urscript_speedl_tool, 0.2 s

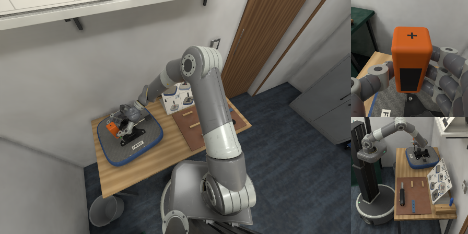R -330 668 339, -68 43 -59, -65 2 76, 36, tips 0 -30 175, 30 28 178, 0 29 178, -30 29 178. Base. Head 5 57. Camera 931, 0 84 54, 100 0 0

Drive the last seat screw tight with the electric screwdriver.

speedl(in_tool([0.008, -0.077, -0.173, -0.12, -0.01, 0.05]), a=5)
rq_move(220)
set_thumb([0.000, 0.000, 0.000])
set_index([0.000, 0.000, 0.000])
set_middle([0.000, 0.000, 0.000])
set_ring([0.000, 0.000, 0.000])
set_base([0.000, 0.000, 0.00])
set_head([0.00, 0.00])
